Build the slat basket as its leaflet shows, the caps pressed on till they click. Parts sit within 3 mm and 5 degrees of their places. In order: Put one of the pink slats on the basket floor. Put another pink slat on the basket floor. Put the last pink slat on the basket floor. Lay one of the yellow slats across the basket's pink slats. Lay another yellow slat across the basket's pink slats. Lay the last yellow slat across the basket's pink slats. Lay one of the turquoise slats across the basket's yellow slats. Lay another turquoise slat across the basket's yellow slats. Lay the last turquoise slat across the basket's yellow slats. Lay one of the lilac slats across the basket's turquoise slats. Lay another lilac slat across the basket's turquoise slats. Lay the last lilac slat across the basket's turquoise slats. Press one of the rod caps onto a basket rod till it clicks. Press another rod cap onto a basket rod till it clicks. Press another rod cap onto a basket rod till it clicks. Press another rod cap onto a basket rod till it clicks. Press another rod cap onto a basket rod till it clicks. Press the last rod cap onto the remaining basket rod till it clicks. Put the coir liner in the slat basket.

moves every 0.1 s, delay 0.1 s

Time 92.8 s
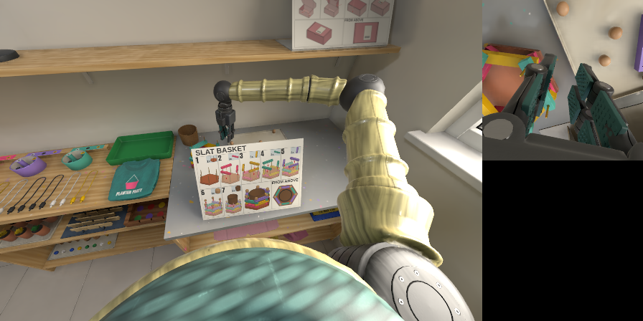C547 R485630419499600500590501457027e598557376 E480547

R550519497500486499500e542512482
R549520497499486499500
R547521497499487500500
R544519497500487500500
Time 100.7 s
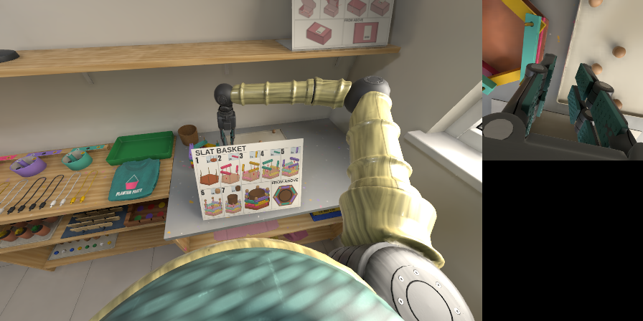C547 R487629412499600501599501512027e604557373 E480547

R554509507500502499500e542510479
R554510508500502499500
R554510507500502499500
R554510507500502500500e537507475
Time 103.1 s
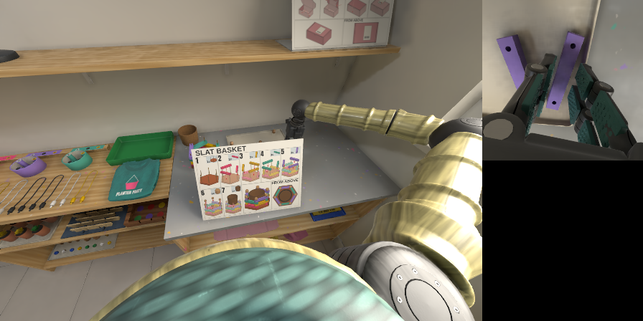C547 R568653425500600500600500503027e650571339 E480547

Re501502499
hold
hold
R499500500500500500473
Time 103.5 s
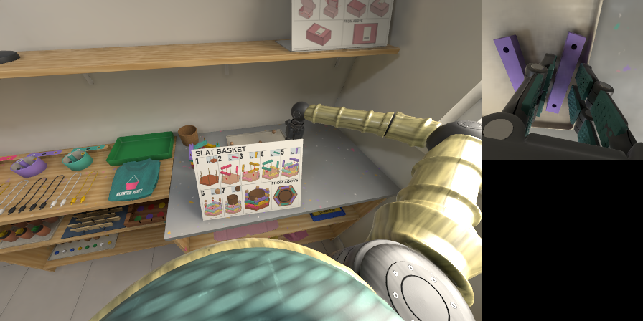C547 R568654425500600500600500503027e650572339 E480547

hold
hold
R500499499
hold
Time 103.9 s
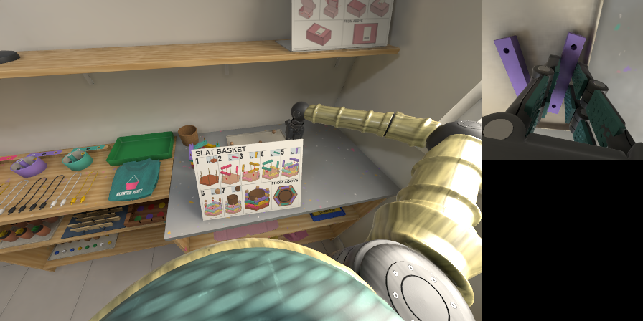C547 R568654425500600500600500503017e650572339 E480547

hold
hold
R498485499
R493470498500501500500
R479463494500505500500
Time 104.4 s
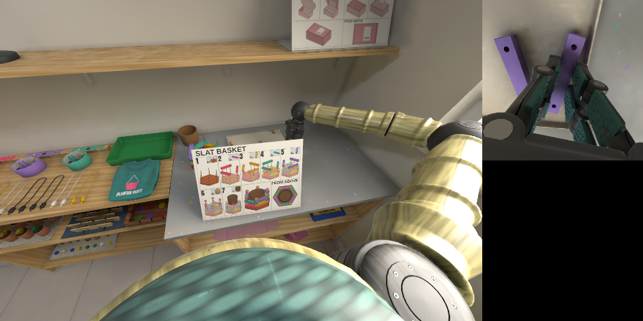C547 R567650424499600500600501503017e650570338 E480547

R464467490500509500500
R453475487500511499500
R449483486500512500500
R447487485500512500500e476492524
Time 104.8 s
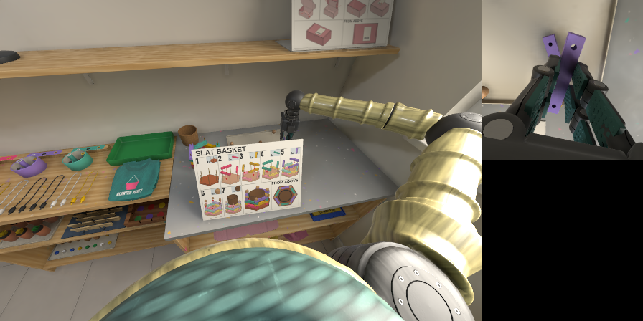C547 R552638420500600501599500489017e644565346 E480547

R447488485499512500500e474494525
R447488485499512500500e473494525
R447487485500512501500
R447488484500512501500
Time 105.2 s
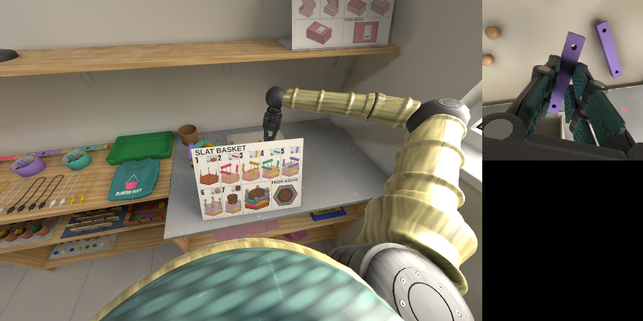C547 R529632413500600500596500471017e632561356 E480547

R447488485500512500500e468491524
R447488486500511500500e465491524
R447488485500511500500e463490523
R446489484500512501500e459490523
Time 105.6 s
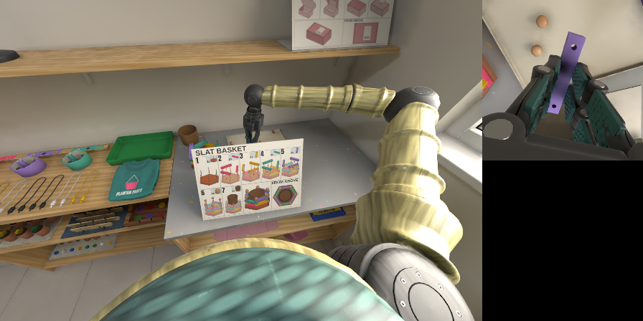C547 R506627407500600500589500455017e617557367 E480547

R446492485500512501500e460491521
R446495486500512500500e456492521
R446498485500512500500e453493520
R447500485500512501500e455494517
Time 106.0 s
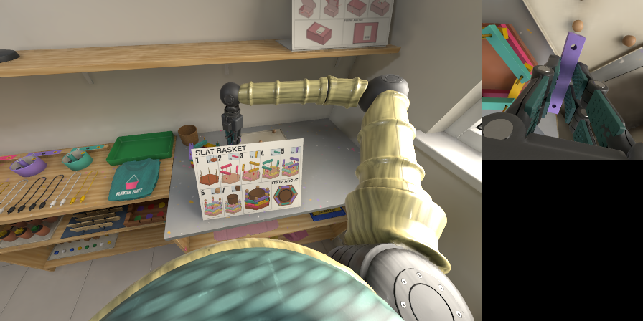C547 R483624400500600500580500439017e597553376 E480547

R451501486500512501500e459495514
R461501489500512501500e464498511
R472500492500511500500e475498507
R486500495
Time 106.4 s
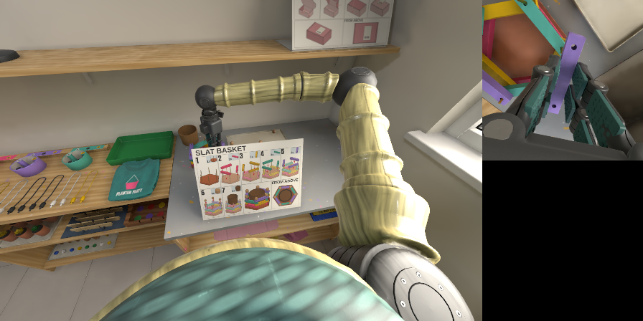C547 R464624395500600500567500426017e582551381 E480547

R496500498501502501500
hold
R500500500500500500500
R499501500
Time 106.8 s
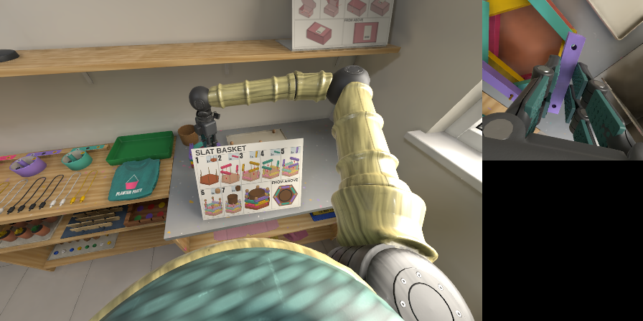C547 R461624394499600501565501424017e581551381 E480547

R499507501
R500513502
R500514501
R500513500
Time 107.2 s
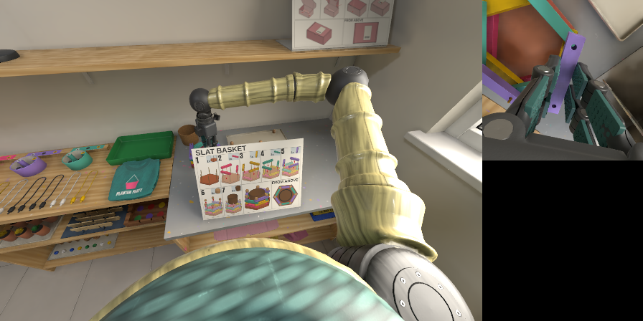C547 R461628395499600500565501424017e580552381 E480547

R500514500e498510502
R500518500
R500523500500499499500
R499522500
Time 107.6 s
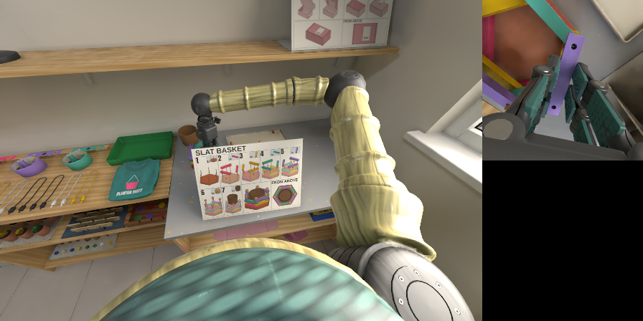C547 R461633395499600500565500424018e580556382 E480547

R499508500
hold
hold
R500501500499500501510
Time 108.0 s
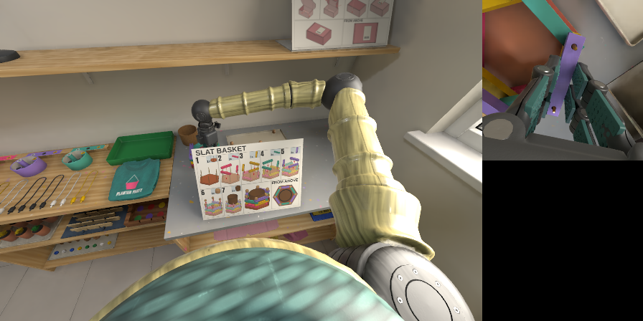C547 R461637395500600501565500424017e579556382 E480547

hold
hold
hold
R500497500
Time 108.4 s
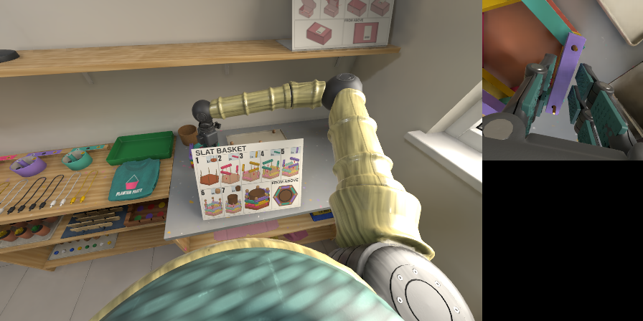C547 R461637395500600500565500424028e579557382 E480547

R502485501500502500500e505494498
R507473502500504500500e509489496
R519475504500510500500e520490493
R531485507500516500500e530493490
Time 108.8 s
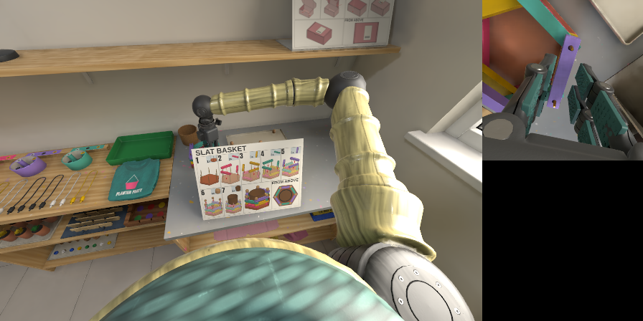C547 R464630396499600500561501421027e584553380 E480547

R538496509500519500500e533499489
R539501510500520500500e535502488
R538504510500520500500e535504487
R538505509500519499500e532504487
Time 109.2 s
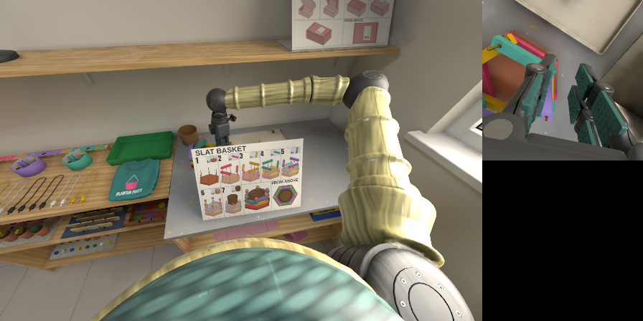C547 R480628400499600500537501407027e599554375 E480547

R539506509500519499500e532505486
R538507510500520500500e532506485
R538508509500519500500e529507485
R538508509500519499500
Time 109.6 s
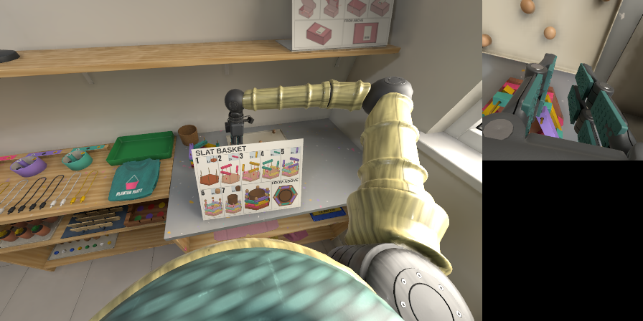C547 R496631404499600501508501400027e613556369 E480547

R538507510500519500500
R538507510500520500500
R538508509500519499500e526507483
R537508509500519499500e525509483
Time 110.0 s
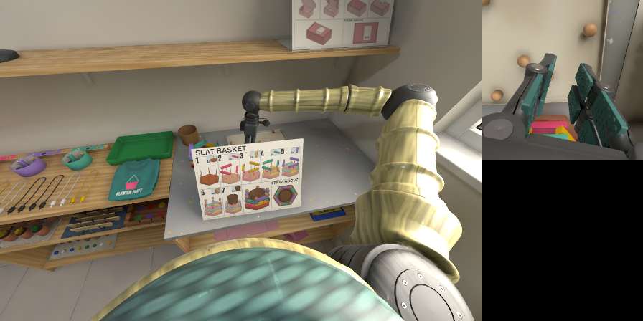C547 R513634408499600501479500402027e625558361 E480547

R538508509500519500500e526509481
R538508509500520500500e523507482
R538508509500520500500e522508482
R538508510500519499500
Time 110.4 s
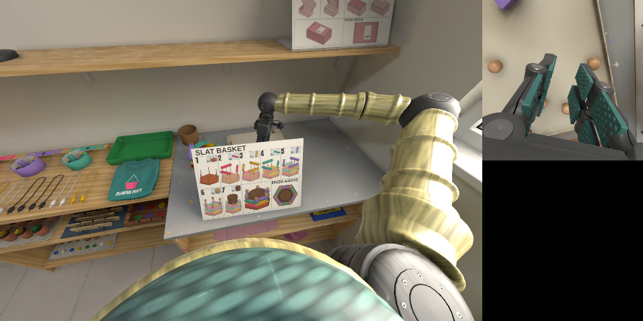C547 R530638413499600500452500413028e636562353 E480547

R538508510500519499500
R537507509500519500500
R534506508500519500500
R530506507500519500500
